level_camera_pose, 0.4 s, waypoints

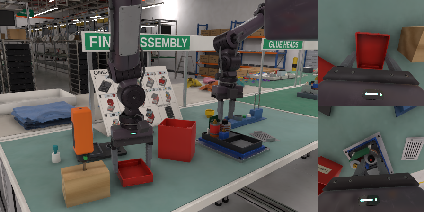R 262 268 974, 0 100 0, 95 0 30, 34. L -74 341 689, 0 100 0, -94 0 -35, 86. Base. Camera 374, 0 23 97, 100 -1 0
R565567494500600500595500530034 L481585422500600500406500465086 B500500500

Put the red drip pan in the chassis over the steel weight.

R574558496500600500600500499074 L484571423500600500405500468081
